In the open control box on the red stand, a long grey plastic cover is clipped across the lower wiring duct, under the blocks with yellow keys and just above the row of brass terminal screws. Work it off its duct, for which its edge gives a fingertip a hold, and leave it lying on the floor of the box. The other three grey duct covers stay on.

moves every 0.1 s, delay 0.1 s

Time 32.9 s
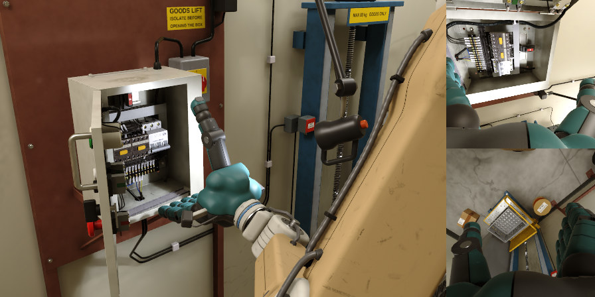C520 R624565495499600500400500508157t500404681i543593684m514593684r486593684l457593684e656527424 L477577446438472573519404479156t500623661i543378666m514378666r486378666l457378666e518571318

hold
hold
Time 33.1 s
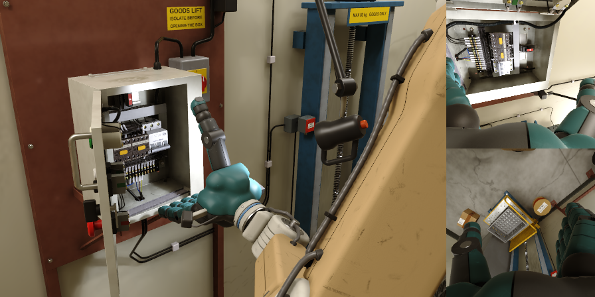C520 R624565495499600500400500508157t500404681i543593684m514593684r486593684l457593684e656527424 L477577446438472573519404479156t500623661i543378666m514378666r486378666l457378666e518571318

hold
hold
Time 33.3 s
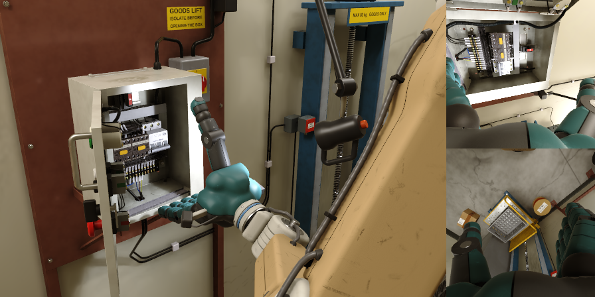C520 R624565495499600500400500508157t500404681i543593684m514593684r486593684l457593684e656527424 L477577446438472573519404479156t500623661i543378666m514378666r486378666l457378666e518571318

hold
hold
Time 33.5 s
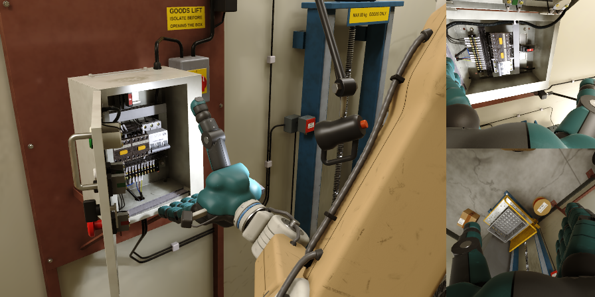C520 R624565495499600500400500508157t500404681i543593684m514593684r486593684l457593684e656527424 L477577446438472573519404479156t500623661i543378666m514378666r486378666l457378666e518571318

done
